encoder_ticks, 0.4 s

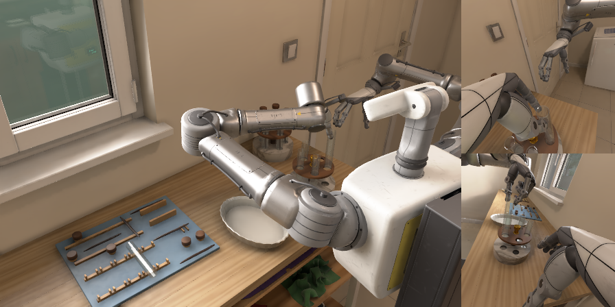R joints 59 85 -49 93 142 -76 -45, 559 -367 1025, -24 28 -93, 35 92 18, 104, tips 9 -10 133, 25 112 135, 6 113 135, -11 113 131. L joints 94 37 -70 128 64 -63 95, 472 -161 1095, -21 -34 -92, -85 53 0, 8, tips 16 -34 134, 17 -67 135, 7 -49 67, -11 -46 60. Torso joints 668. Base. Camera -424 741 1799, 73 -42 -54, -51 -86 -1
2724,3010,1486,3105,3665,1188,1531,104,9,-10,133,25,112,135,6,113,135,-11,113,131,3114,2472,1252,3503,2774,1336,3133,8,16,-34,134,17,-67,135,7,-49,67,-11,-46,60,668,0,0,2048

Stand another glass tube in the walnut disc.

2724,3010,1486,3105,3665,1188,1531,104,9,-10,133,25,112,135,7,113,135,-11,113,131,3106,2469,1247,3505,2763,1337,3135,0,21,-61,123,21,-39,123,7,-49,67,-11,-46,60,668,0,0,2048
